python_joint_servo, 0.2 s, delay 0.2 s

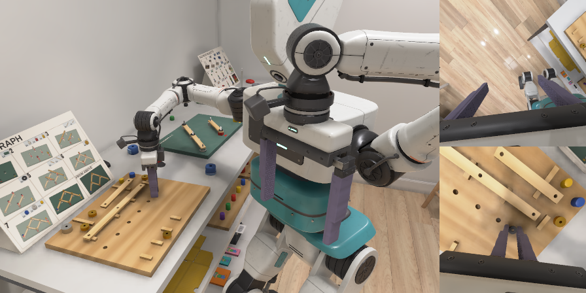R joints 71 85 -76 125 -94 87 68, 337 -367 810, 0 0 -100, -46 -89 0, 21. L joints -9 138 37 105 -39 94 -143, 349 268 1107, 0 0 -100, 0 -100 0, 128. Torso joints 272. Base. Camera 706 571 1442, -51 -74 -43, -82 57 -2
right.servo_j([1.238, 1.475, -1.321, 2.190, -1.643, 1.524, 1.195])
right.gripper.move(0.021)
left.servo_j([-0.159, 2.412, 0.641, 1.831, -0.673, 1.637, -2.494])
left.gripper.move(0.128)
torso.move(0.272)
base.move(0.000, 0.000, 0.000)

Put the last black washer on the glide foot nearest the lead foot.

right.servo_j([1.262, 1.477, -1.295, 2.194, -1.611, 1.563, 1.195])
right.gripper.move(0.000)
